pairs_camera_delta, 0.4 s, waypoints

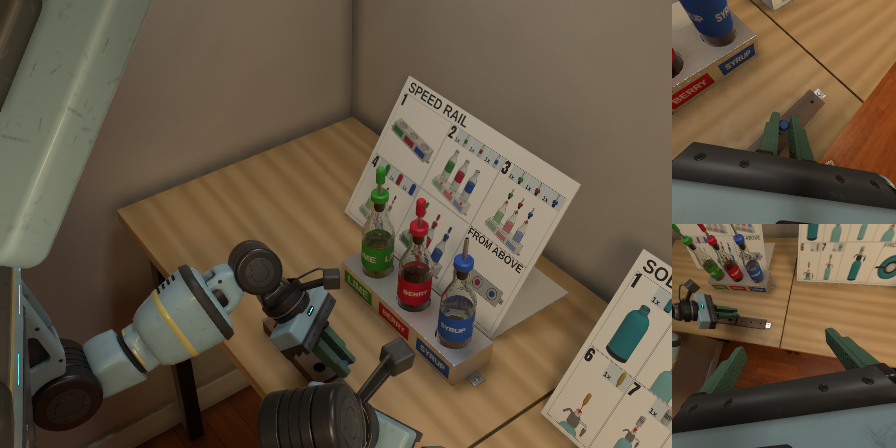R 55 219 863, 36 24 90, 83 35 -43, 110. L 11 212 1234, 62 72 32, -34 61 -72, 14. Base. Camera 1794, 0 -77 -64

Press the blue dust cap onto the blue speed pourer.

R: position x=+0 y=+0 z=+0 | L: position x=+51 y=-76 z=-25 rotation rx=+0.0 ry=-1.2 rz=-1.0 grip=-14 | base forward=+0 left=+0 turn_left=+0.0
